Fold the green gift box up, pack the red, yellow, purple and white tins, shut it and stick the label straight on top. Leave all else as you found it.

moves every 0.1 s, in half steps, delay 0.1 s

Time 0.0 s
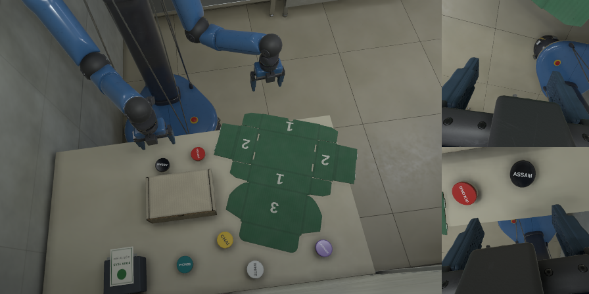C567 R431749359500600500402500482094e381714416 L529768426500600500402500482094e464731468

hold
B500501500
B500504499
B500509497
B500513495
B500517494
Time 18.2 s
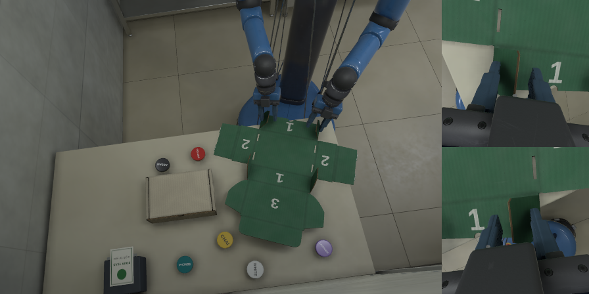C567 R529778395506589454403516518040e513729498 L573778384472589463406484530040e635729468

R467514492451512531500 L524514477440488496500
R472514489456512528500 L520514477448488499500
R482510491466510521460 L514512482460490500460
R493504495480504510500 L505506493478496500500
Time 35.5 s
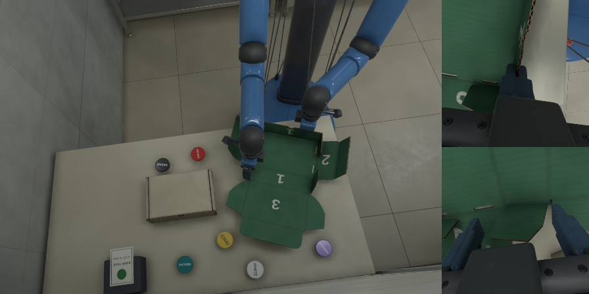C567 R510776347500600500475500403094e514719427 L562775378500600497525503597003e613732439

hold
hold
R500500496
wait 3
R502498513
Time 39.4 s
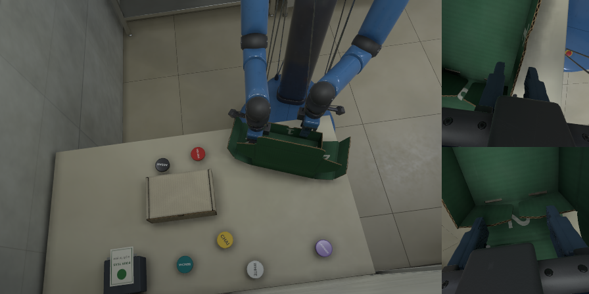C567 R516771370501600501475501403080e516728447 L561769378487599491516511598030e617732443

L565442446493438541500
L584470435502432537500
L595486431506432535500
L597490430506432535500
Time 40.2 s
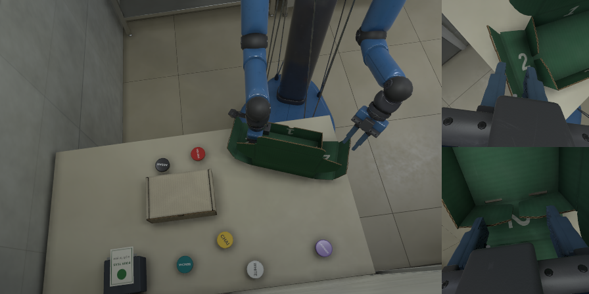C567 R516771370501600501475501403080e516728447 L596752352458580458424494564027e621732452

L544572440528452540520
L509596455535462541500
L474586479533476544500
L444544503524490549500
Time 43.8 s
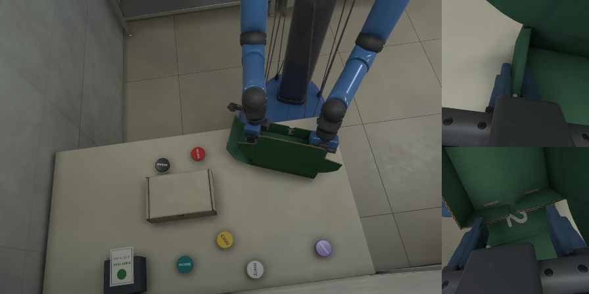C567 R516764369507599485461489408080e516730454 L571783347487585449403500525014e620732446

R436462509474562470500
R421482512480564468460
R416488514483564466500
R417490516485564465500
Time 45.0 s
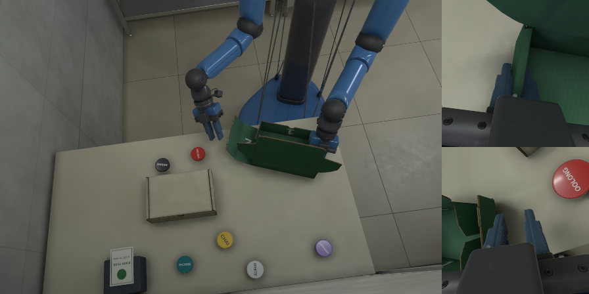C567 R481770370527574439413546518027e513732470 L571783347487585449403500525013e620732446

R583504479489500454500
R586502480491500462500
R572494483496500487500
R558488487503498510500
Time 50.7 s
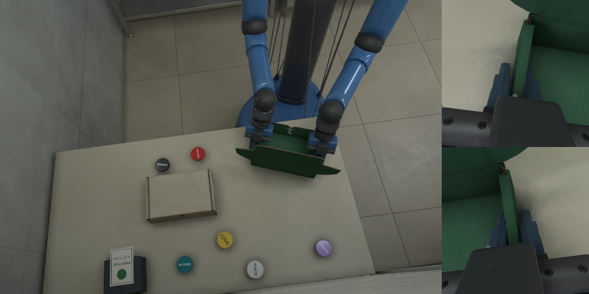C567 R515785361485586451403496523018e517732468 L571785347490586450403504526017e618732443

R498486496494502496500 L498486496495498504500
R500470496493502495500 L496472497495498507500
R500474500 L500476500
hold
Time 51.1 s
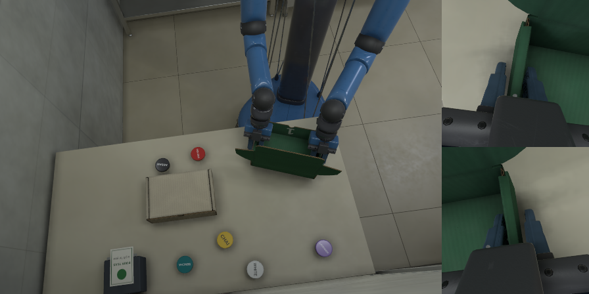C567 R515781360487585450403500525026e517733470 L570781347487585449403500525027e619733445

R501498502 L501498502498500501500
hold
hold
hold
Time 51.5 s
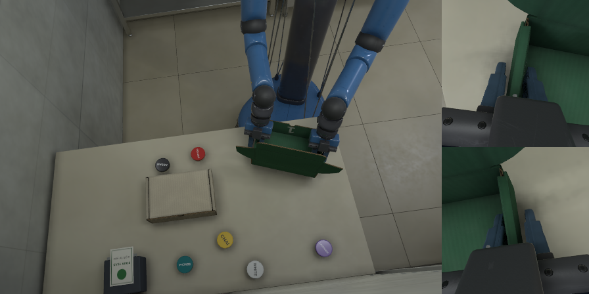C567 R515780361487585449403500525026e517732471 L570780347487585448403500525027e620732446

hold
hold
hold
hold
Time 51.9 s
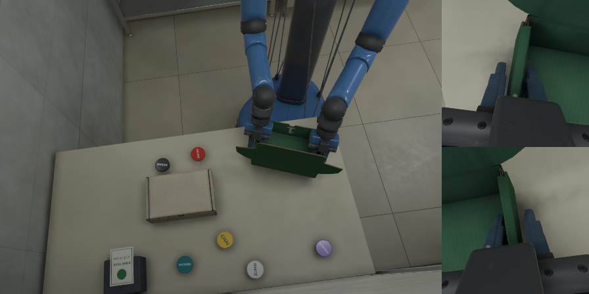C567 R515780361487585449403500525026e517732471 L570780347487585448403500525027e620732446

R498502501
R499502503
hold
hold
hold
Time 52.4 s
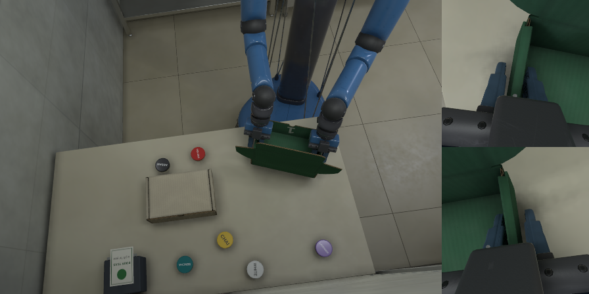C567 R515781361487585449403500525026e517732471 L570780347487585448403500525027e620732446

R500510500 L501510497500502500500
R501520502500502500486 L500520496500502500486
R501514502 L499514498
hold
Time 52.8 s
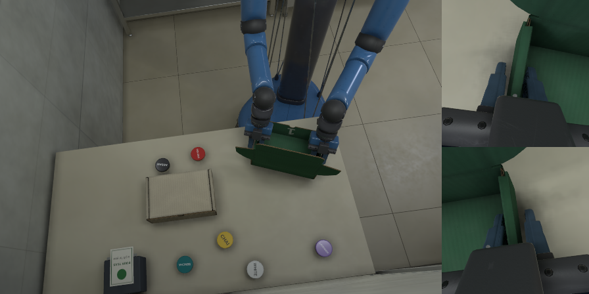C567 R515783361487585449403500525026e517732471 L570783346486585449403500526027e620732445

R498502501
R500500500500500500497 L500500500500500500497
hold
R500502500 L500502500
R497512499501500502496 L501512497499500498496
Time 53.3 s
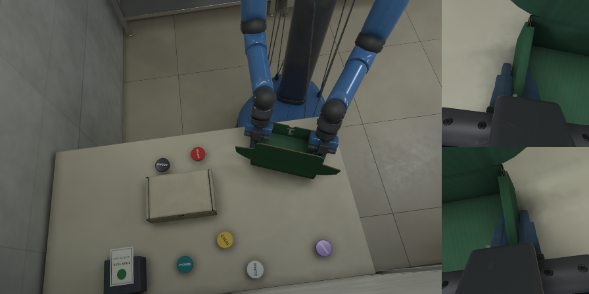C567 R515783361486585449403500526013e517732471 L570783347486585449403500526013e620732445

R497522499500500504509 L501522497498500496509
R496530497498500505500 L502530495497500495500
R496538495498500505500 L501538493
R494540496501500506500 L503540492497498495500
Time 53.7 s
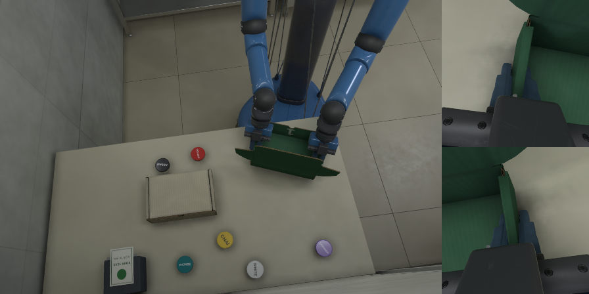C567 R515784361486585449403499526013e517732469 L570784346487585449404501527013e619732444

R494542496 L503540492497498495507
R494540496500500504507
hold
R495536494498500505500
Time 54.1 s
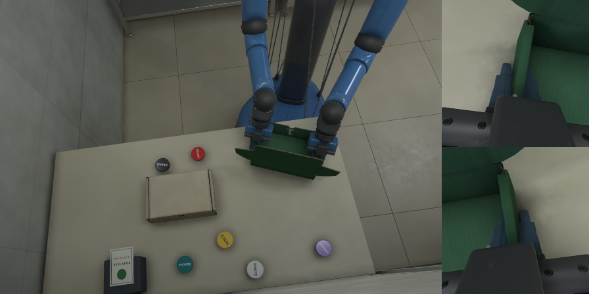C567 R515785361485585450403498526014e517732469 L571785346488585449404502526014e618732443

R495536494
hold
hold
hold
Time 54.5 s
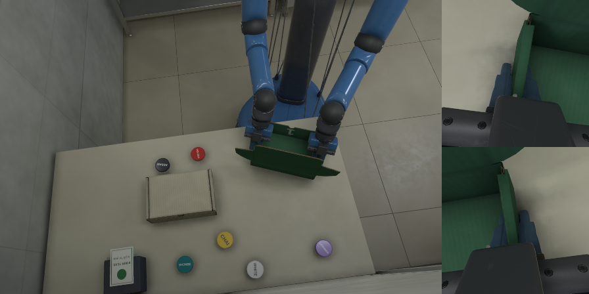C567 R515785361485586451403498526014e517732468 L570785346488585449404502526014e618732443

hold
hold
hold
hold
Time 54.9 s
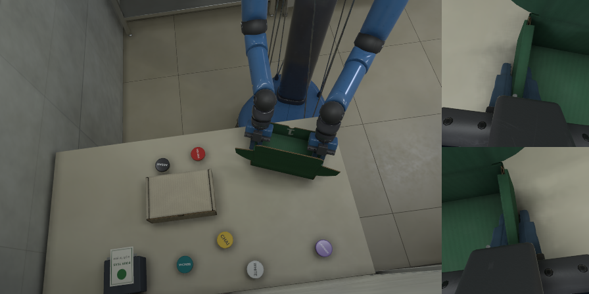C567 R515785361485586451403498526014e517732468 L571785346488585449404502526014e618732443

hold
hold
hold
hold
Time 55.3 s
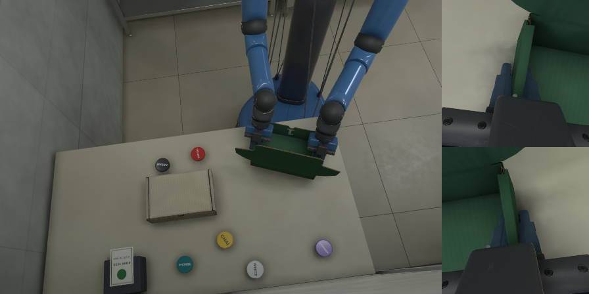C567 R515785361485586451403497526014e517732468 L571785346488585449404502526014e618732443

hold
hold
hold
hold
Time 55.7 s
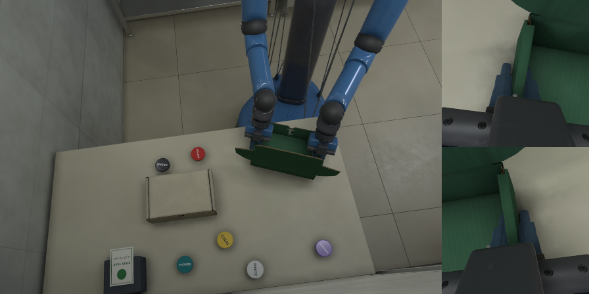C567 R515785361485586451403497526014e517732468 L571785346488585449404502526014e618732443

hold
hold
hold
hold
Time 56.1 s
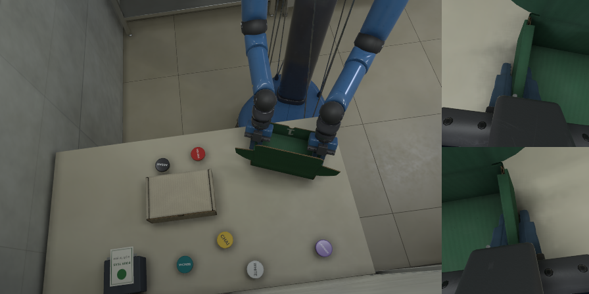C567 R515785361485586451403497526014e517732468 L571785346488585449404502526014e618732443

hold
hold
hold
hold
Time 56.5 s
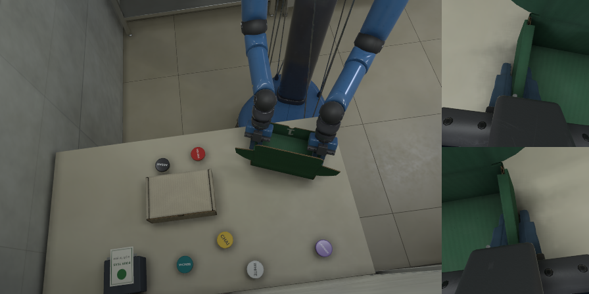C567 R515785361484586451403497526014e517732468 L571785346488585449404502526014e618732443

hold
hold
hold
hold
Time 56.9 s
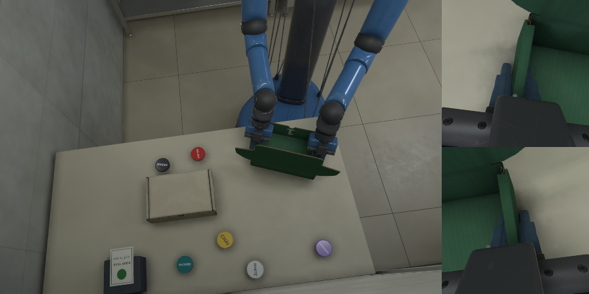C567 R515785361484586451403497526014e517732468 L571785346488585449404502526014e618732443

hold
hold
hold
hold
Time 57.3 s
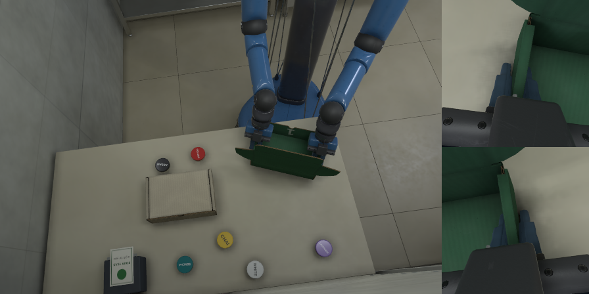C567 R515785361484586451403497526014e517732468 L571785346488585449404502526014e618732443

hold
hold
hold
hold
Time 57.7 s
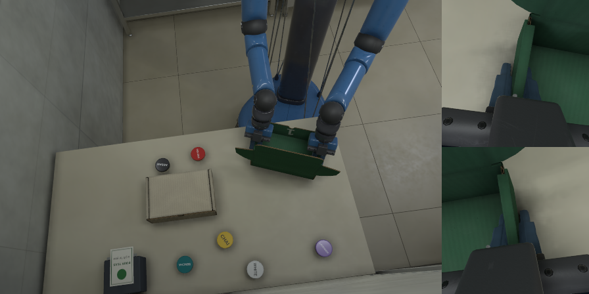C567 R515785361484586451403497526014e517732468 L571785346488585449404502526014e618732443

hold
hold
hold
hold
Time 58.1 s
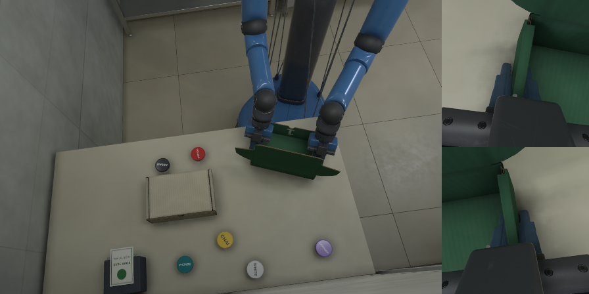C567 R515785361484586451403497526014e517732468 L571785346489585449403503526014e618732443

hold
hold
hold
hold
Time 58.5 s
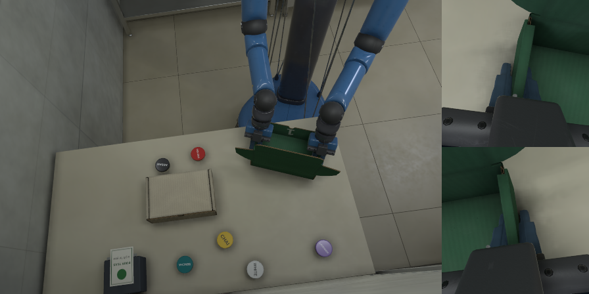C567 R515785361484586451403497526014e517732468 L571785346489585449403503526014e618732443

hold
hold
hold
hold
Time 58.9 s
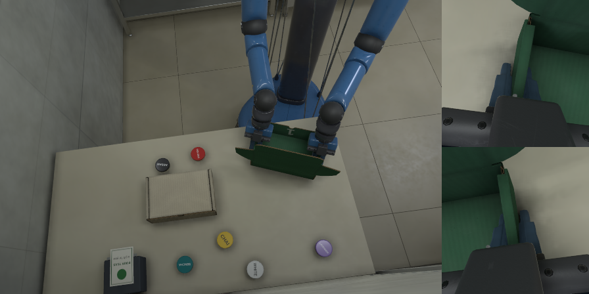C567 R515785361484586451403497526014e517732468 L571785346489585449403503526014e618732443

hold
R495534494497500504510 L502534490496500497510
R493534495498500505500 L502534490496500495500
R493536495 L502536490
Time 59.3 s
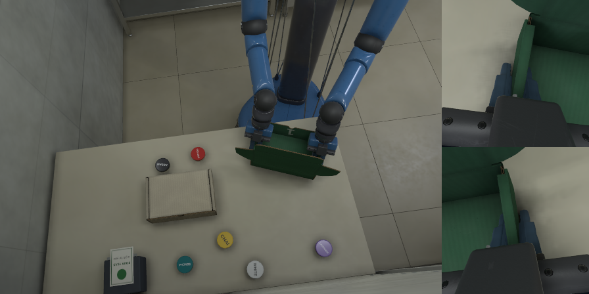C567 R515785361484586451403497526014e517732468 L571785346489586449404503526014e618732443

hold
hold
R494534492495500504492 L502534490496498497492
R494534492495500504500
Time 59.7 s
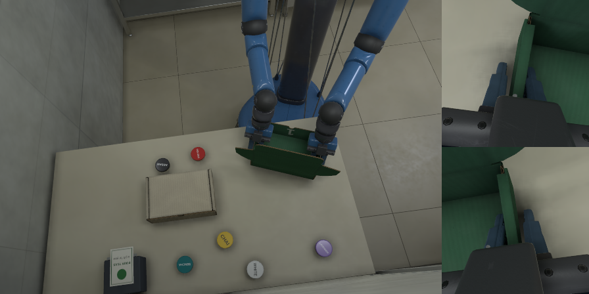C567 R515785361484586452403496526024e517732468 L571785346490586450404504526024e618732443

hold
hold
hold
hold
